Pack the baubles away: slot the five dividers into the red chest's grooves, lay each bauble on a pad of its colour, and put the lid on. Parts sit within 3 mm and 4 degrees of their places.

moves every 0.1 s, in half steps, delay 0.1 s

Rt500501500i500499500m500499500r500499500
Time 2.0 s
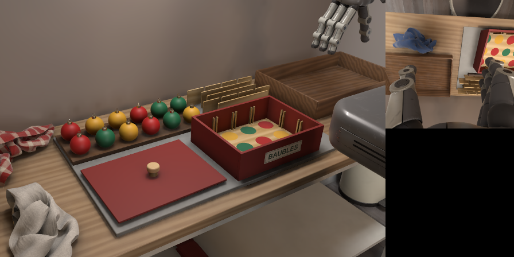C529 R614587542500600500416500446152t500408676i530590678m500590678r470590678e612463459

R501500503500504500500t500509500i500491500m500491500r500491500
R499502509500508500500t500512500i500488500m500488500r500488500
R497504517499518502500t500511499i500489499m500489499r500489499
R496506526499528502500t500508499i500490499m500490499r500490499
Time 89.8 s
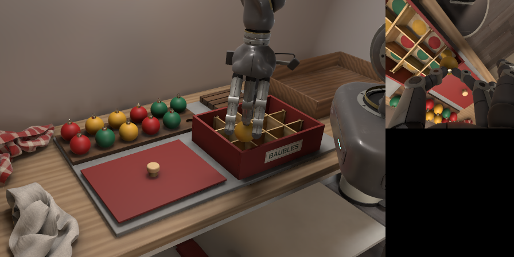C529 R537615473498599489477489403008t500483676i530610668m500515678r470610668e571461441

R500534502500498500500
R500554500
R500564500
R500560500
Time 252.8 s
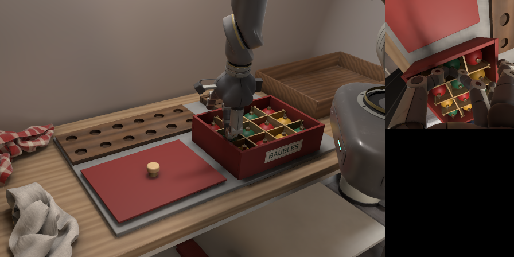C529 R528632483497599515484485597000t500487676i530610668m500507677r470610668e539474432

hold
hold
R500502502
Rm500498499
hold
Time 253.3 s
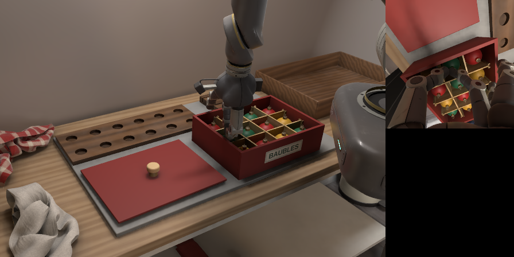C529 R528632484497599515484484597000t500487676i530610668m500507677r470611668e539474433

hold
R500500500
hold
R500496500
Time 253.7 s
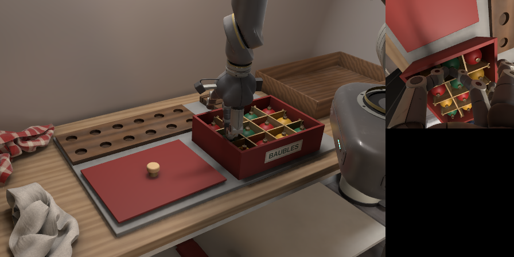C529 R528632484497599515484485597000t500487675i530610668m500507677r470611668e539474433

R500492498
R500484498
R502476502
R506470509
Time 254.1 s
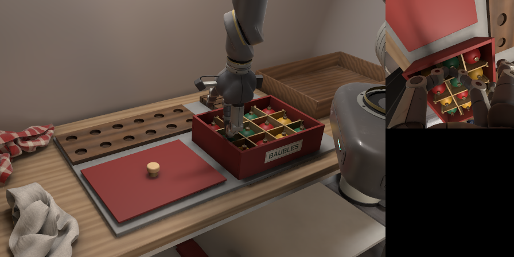C529 R528629484497599515484485597000t500487675i530610668m500507677r470610668e539473431

R509468514
R509474514
R509486510
Rm500497499
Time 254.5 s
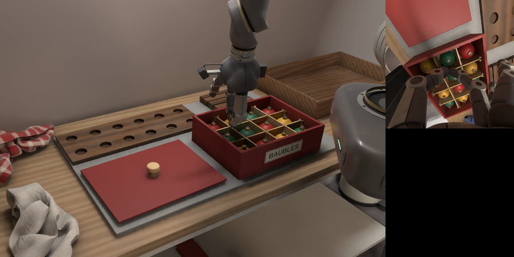C529 R530623486497599515484485597000t500487675i530610668m500507677r470610668e543470427

hold
R500500502
Rt500502499
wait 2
R492502508
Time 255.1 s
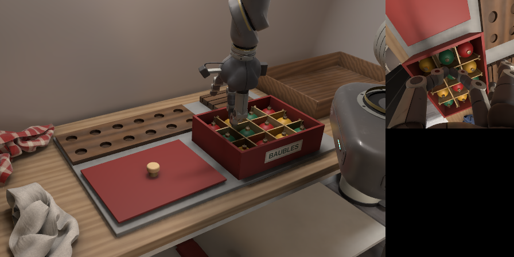C529 R530623487497599515484485597000t500487675i530610668m500507677r470610668e543470427

R482502521498502498500
R469506536496504499500
R457508547494504499500
R459512544494504499500
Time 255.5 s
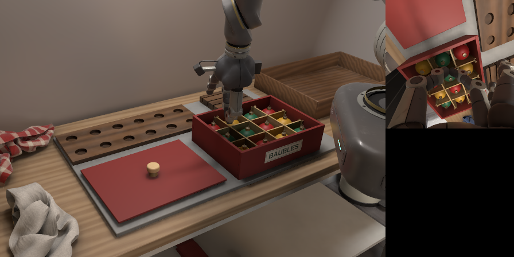C529 R527624492498599514485486598000t500487675i530610668m500507677r470610668e539473428

R467516536496504501500
R482522521
R494526508
R498522502500500500500
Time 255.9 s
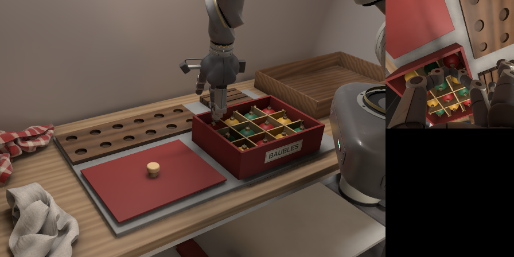C529 R519628499499599510488490599000t500487675i530611668m500507677r470611668e531480433

R500516500
R500510500
R500506500
R500504500
